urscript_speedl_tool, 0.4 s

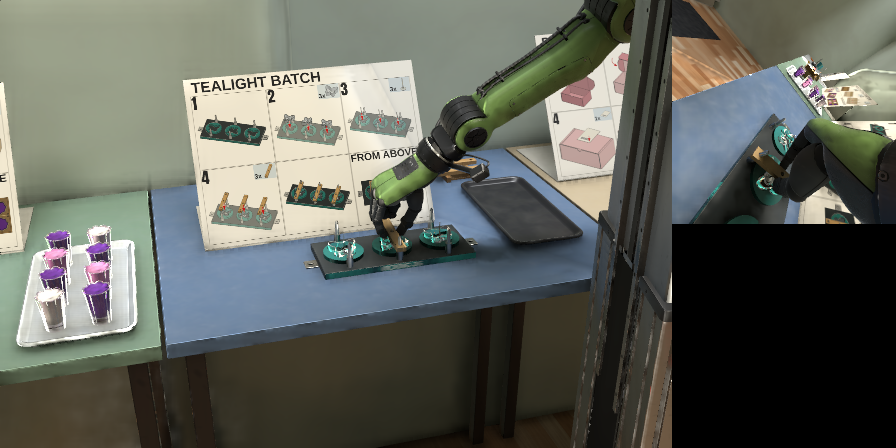R 78 602 1210, -8 96 27, -97 -1 -25, 5, tips 15 32 124, 15 61 125, 6 44 72, -10 40 64. Base. Camera 648, -1 44 90, 100 3 0

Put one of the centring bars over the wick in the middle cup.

speedl(in_tool([0.002, 0.000, 0.004, 0.00, 0.00, 0.00]), a=5)
rq_move(250)
set_thumb([0.000, 0.000, 0.000])
set_index([0.000, 0.002, 0.001])
set_middle([0.000, 0.000, 0.000])
set_ring([0.000, 0.000, -0.004])
set_base([0.000, 0.000, 0.000])
